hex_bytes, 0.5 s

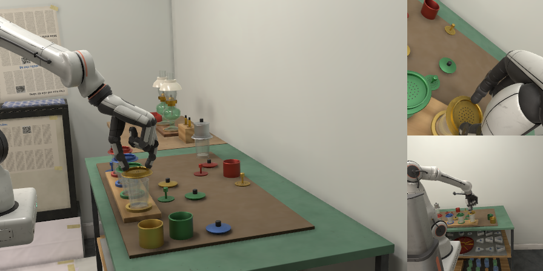R -188 338 1269, 2 100 -3, 97 -1 23, 24, tips 21 35 177, 22 97 178, 9 64 89, -14 61 80, -31 59 72. Base. Camera 1270, -1 21 98, 100 3 0

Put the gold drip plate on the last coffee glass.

8077FB8C6822816803EF6800800800800800800800800800800800800800800800800800800
